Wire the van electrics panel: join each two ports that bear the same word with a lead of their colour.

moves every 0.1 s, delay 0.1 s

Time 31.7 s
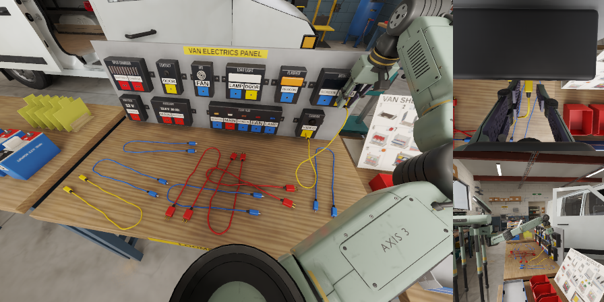C546 R607574384504596527599500485031e583551287 E508546

R495475475501505500500e505487476
R490480463501510500500e510487459
R481493458500517500500
R471508458499523501500
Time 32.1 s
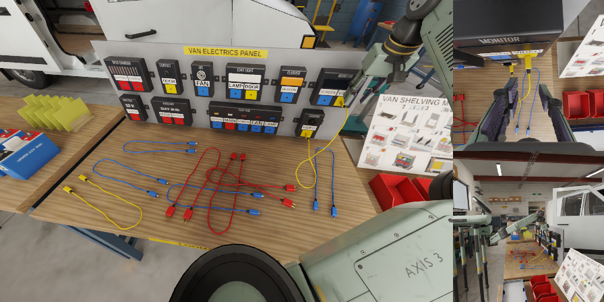C546 R603565372507596528597500474036e585546277 E508546

R466518462499528501500
R464522465498531501500e502494467
R465523468498532502500e498489474
R466523469499532502500
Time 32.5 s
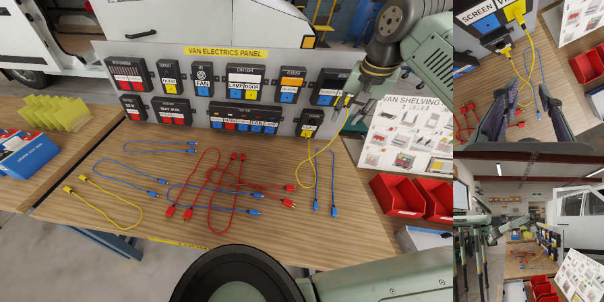C546 R589572356518596521578500437036e588545259 E508546

R465524469499534501500e500499489
R466523470499534501500e502505496
R467523471499533501500
R467523471499533501500e500499499
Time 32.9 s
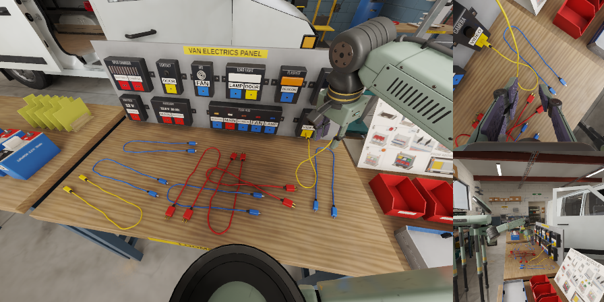C546 R574582342525596510537500407036e588543253 E508546

R466524470500534501500
R466526470500533502500e501502501
R468530471499531502500e501503503
R470536474499530501500
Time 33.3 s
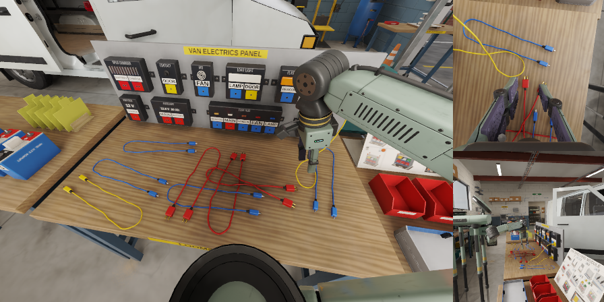C546 R560593329526596498489501401036e588543252 E508546

R478540481500525501500
R487541488500519501500
R494536494500512501500
R498526499500506501500
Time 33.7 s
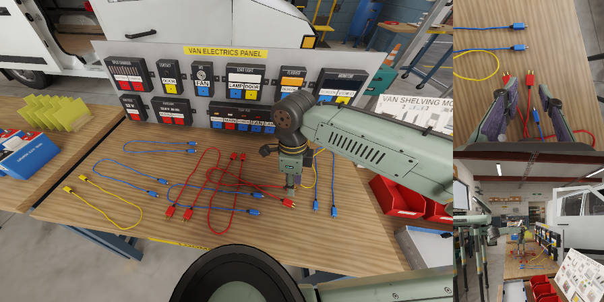C546 R552610322524597489456500410036e588544254 E508546

R499513500
R500504500500501500500
hold
hold
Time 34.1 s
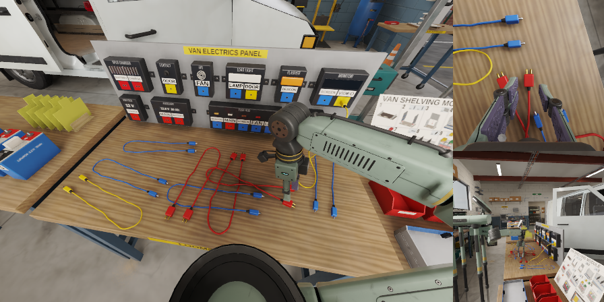C546 R551615322523597488453500412036e590547256 E508546

R500507500
R500515500
R500520500e502506504
R500522500500499500500e502506504
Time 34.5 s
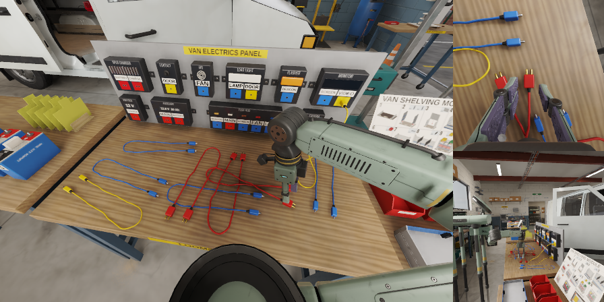C546 R551618322523597488453500412036e590549257 E508546

R500518500
R500514500
R500508500
R500505500
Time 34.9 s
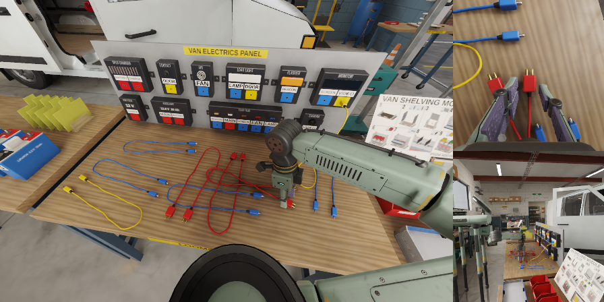C546 R551627322523597488453500412036e591551258 E508546

R500503500
R500502500
hold
hold
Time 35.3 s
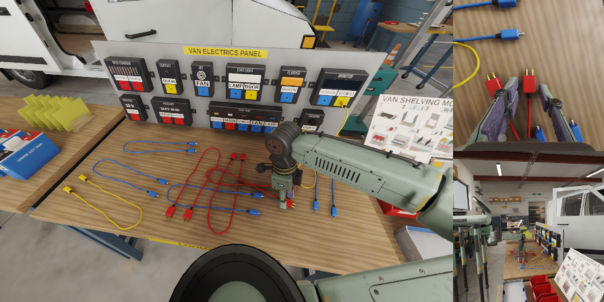C546 R551628322523597488453500412036e591552258 E508546

R500500500500500500464
hold
hold
hold
hold
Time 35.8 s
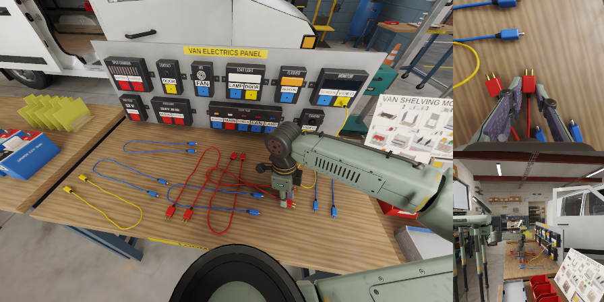C546 R551628322523597488453500412023e591552259 E508546

hold
hold
hold
hold
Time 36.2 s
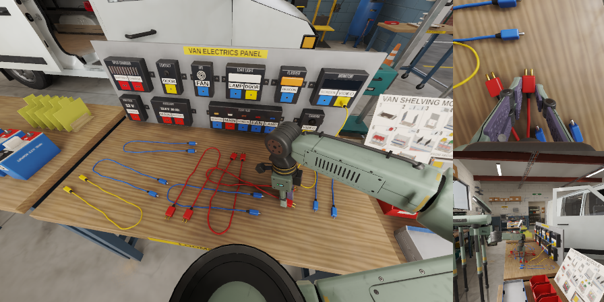C546 R551628322523597488453500412022e591552258 E508546

hold
R499486500
R497472501500498500500
R490462504500494500500
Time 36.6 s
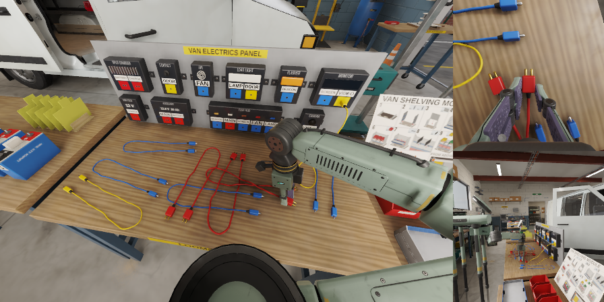C546 R551624322523597488454500411022e591551258 E508546

R481457508500491500500e491479510
R471455512499488500500e488477521
R463455515499485500500e486478529
R459460517499483500500e484480534
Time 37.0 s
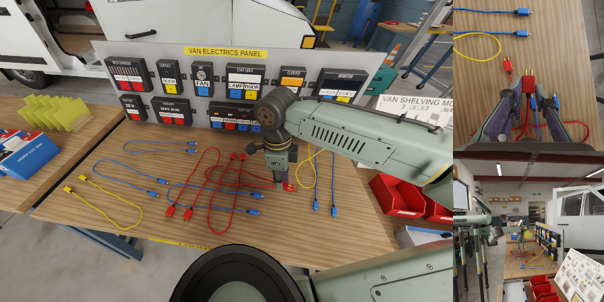C546 R541605326525597492468500405022e587543262 E508546

R455463518500481500500e481481538
R451469520500480501500e478484541
R448474522500479501500
R449480523500478500500e476501552
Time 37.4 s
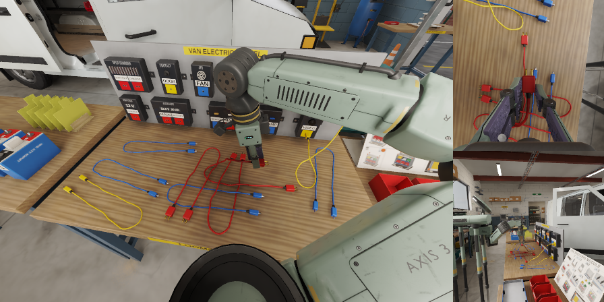C546 R521590334526597499496500400022e579534278 E508546

R447484524500477500500e473508556
R446489525500477501500e468503549
R446491525500477501500
R447494526501476500500
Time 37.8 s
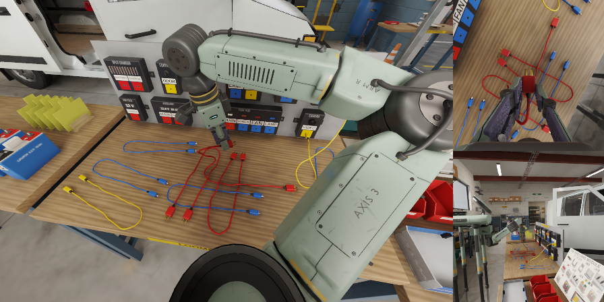C546 R497583345525597507531499405022e566535301 E508546

R448500529501476500500
R450505532501476501500
R451510534501476501500e464510530
R453514535501477501500e465511526
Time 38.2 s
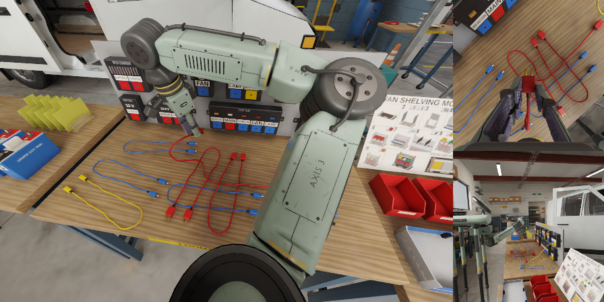C546 R474583358520597515563499422022e549536317 E508546

R455517537501477501500e465515525
R456519538501478501500e466518523
R455520538501478501500e464518521
R455520538501479501500e462518519
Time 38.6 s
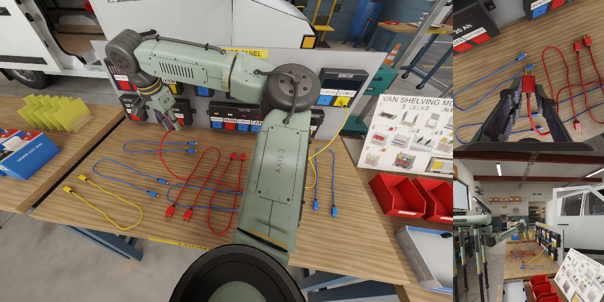C546 R454590374514597521585499448022e532542329 E508546

R456520538501481501500e461519516
R457523540501483501500e459521514
R461525540502485500500e459521511
R473529536502487500500e470521508
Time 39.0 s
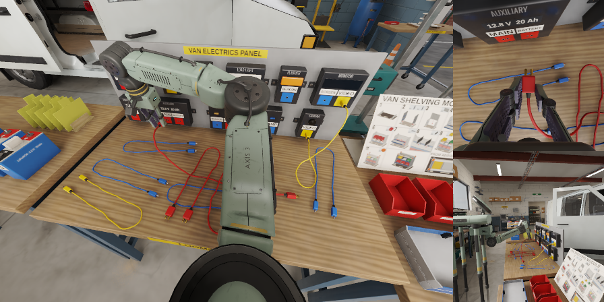C546 R434600390507597523596499473022e513550336 E508546

R486534532502490501500e484522506
R498531523501495501500
R502525515
R503514508
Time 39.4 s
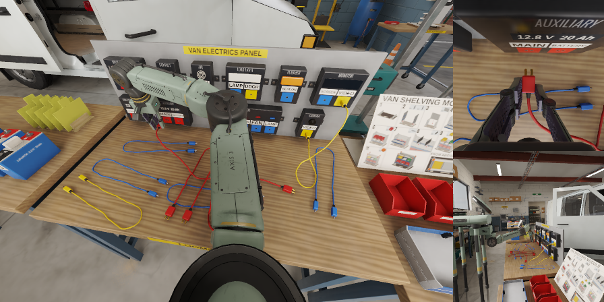C546 R428612401504597525599500485022e503559339 E508546

R502504502501500500500
hold
R501500501
R501501502
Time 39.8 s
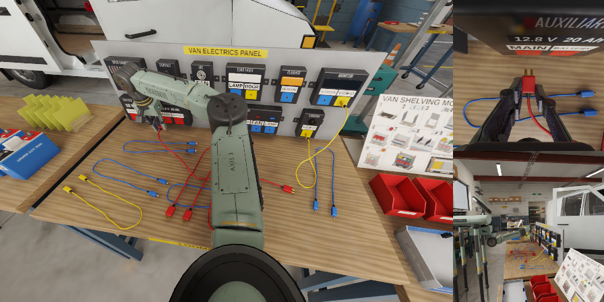C546 R429614403504597526599500486022e503561340 E508546

R501501507
R501500512500499500500
R502500513
R502499511
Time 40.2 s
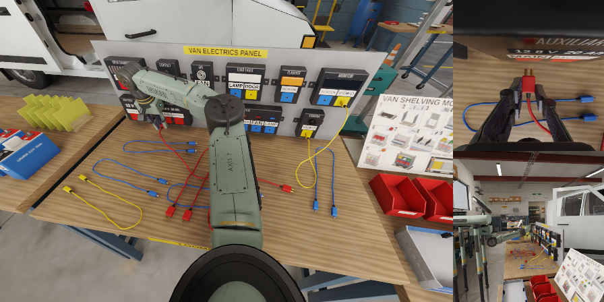C546 R429615406504597525599500486022e502562340 E508546

R501499508
R501500507
R501500507501500500500
R501500508
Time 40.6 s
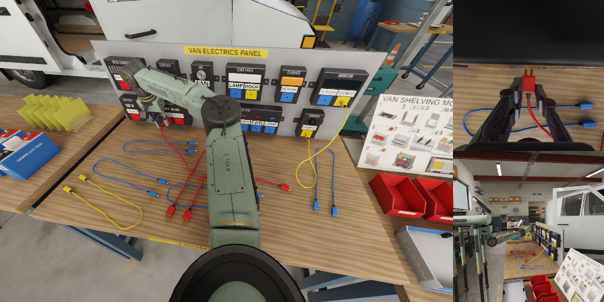C546 R430615410504597525599500487022e500563340 E508546

R502500510502500500500
R502500510
R502500513503500500500
R502501514e497496499
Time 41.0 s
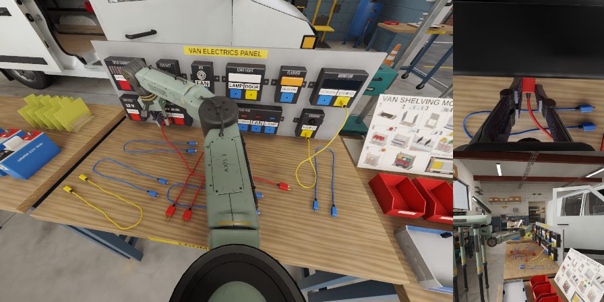C546 R430615412504597525599500487022e498564340 E508546

R502500511504500500500e499495500
Re502500501
hold
hold
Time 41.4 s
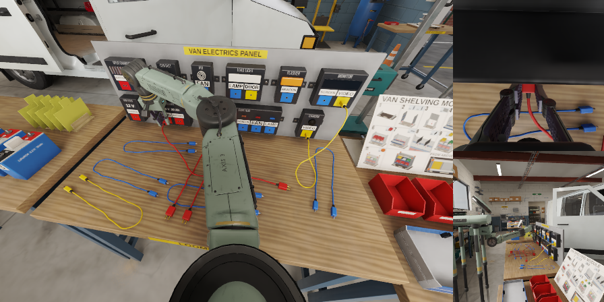C546 R430615413504597526599499486022e497563340 E508546

R501500506502500501500
R501500501501500501500
R500500500
R501500500500500500514
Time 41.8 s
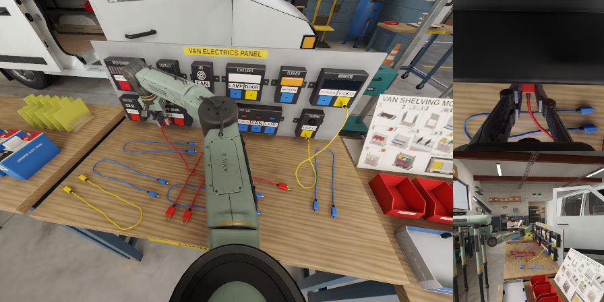C546 R430615412503597526599500486022e498563340 E508546

hold
R500500500
hold
hold
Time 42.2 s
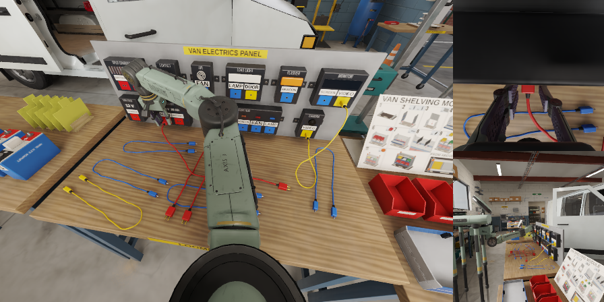C546 R430615412503597526599500486036e498563340 E508546

hold
hold
R499488495
R498477488
R496472474e512481496
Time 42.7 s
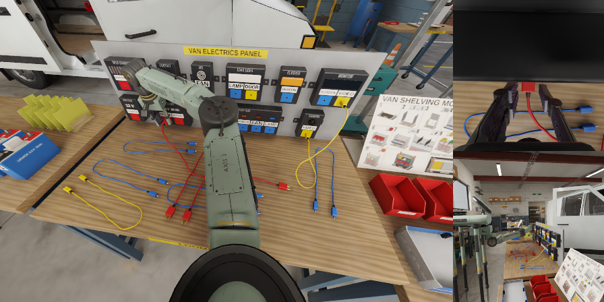C546 R430615412504597526599500486036e498563340 E508546

R494475461e516479496
R494483455e517484496
R493491455e514489497
R494497462e510493498
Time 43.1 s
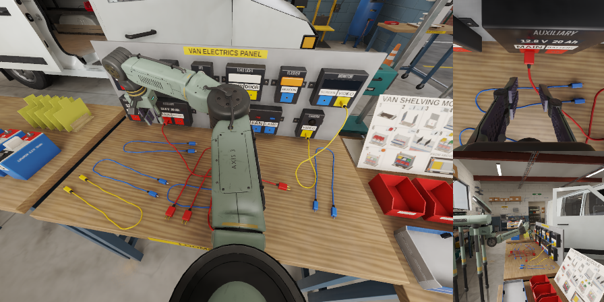C546 R428603397503596527599500486036e505555338 E508546

R496499472e508495498
R498500485
hold
hold
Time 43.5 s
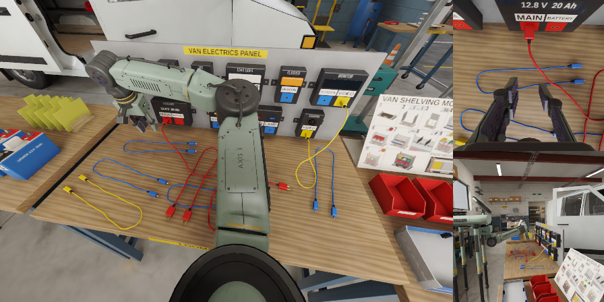C546 R426602384503596526599500486036e508552337 E508546

hold
hold
B500503500
B500507500
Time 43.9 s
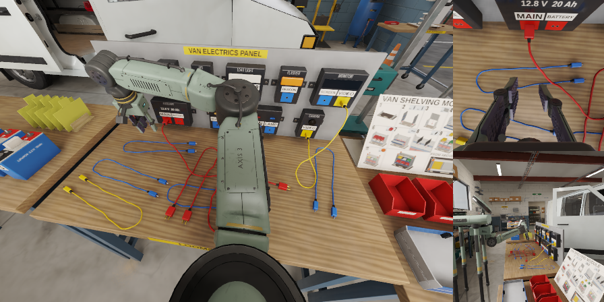C546 R426602384503597526599500486036e508552337 E508546

B500513500
B500518500
B500523499
B500526499
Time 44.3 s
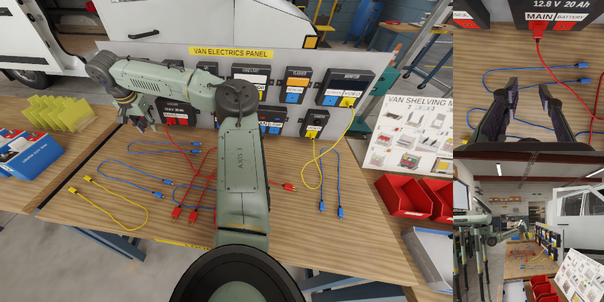C546 R426602384503597526599500486036e509552337 E508546

B500530500
B501534500
B501537499
B501539499
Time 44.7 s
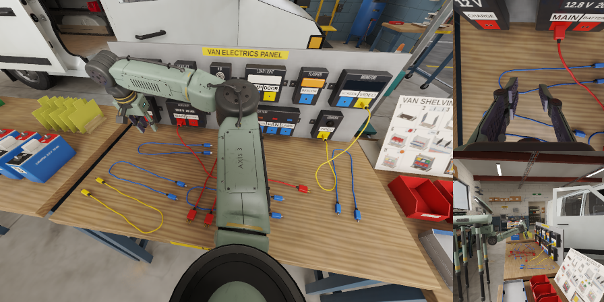C546 R426602384503597526599500486036e508552337 E508546

B500541499
B500542500
B501543500
B501542499
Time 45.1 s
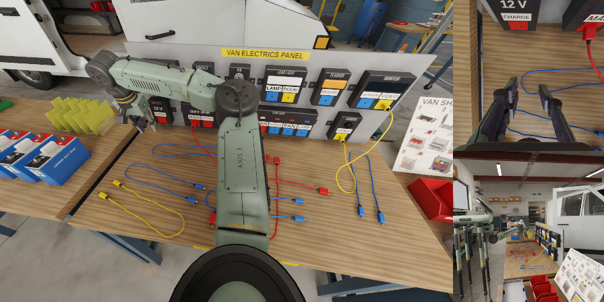C546 R426602384503597526599500486036e511552337 E508546

B501541499
B500540499
B500538500
B500536500
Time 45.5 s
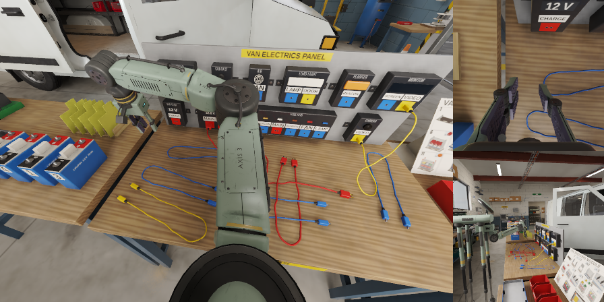C546 R426602384503597526599500486036e510552337 E508546

B501532500
B501528499
B501524499
B500520500
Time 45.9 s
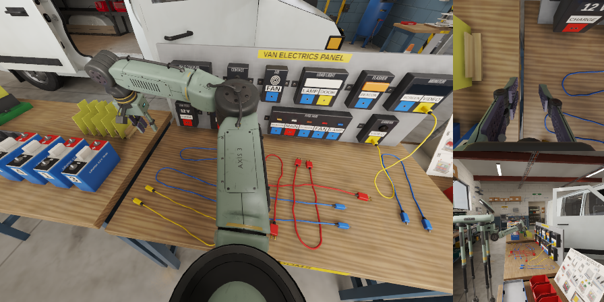C546 R426602384504597526599500486036e509552337 E508546

B500515500
B500510500
B500505500
hold
